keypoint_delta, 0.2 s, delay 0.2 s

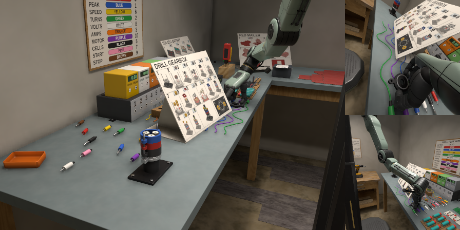R 311 438 1382, 0 100 0, -87 0 -50, 35, tips 21 19 135, 21 93 137, 8 52 90, -13 48 80. Base. Camera 443, 0 34 94, 100 -1 0

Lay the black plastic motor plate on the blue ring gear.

R500500500494500496506500503t501504494i501495494m500499500r500500500 B500500500
